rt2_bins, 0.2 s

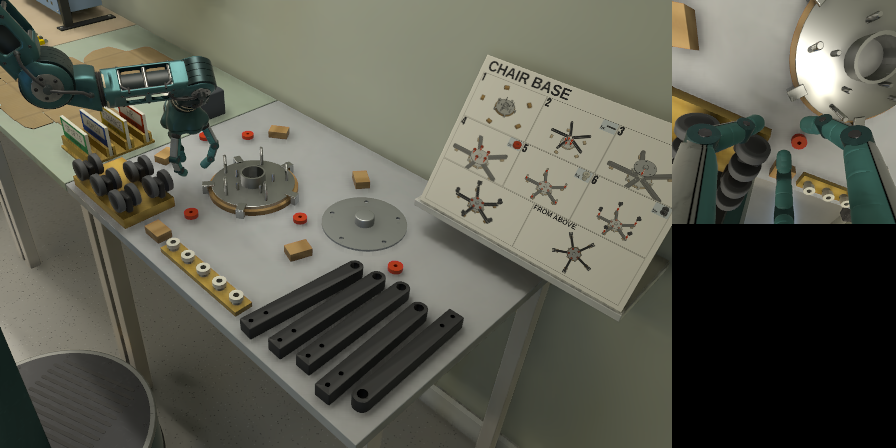R 398 -230 874, 0 0 -100, -41 -91 0, 45, tips 0 -34 152, 26 15 152, -25 15 152. Base. Camera -565 -984 1640, 73 30 -61, 41 -91 4

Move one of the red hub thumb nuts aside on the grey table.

0 99 114 116 129 128 85 195 128 130 128 128 127 128 129 127 128 128 128 128
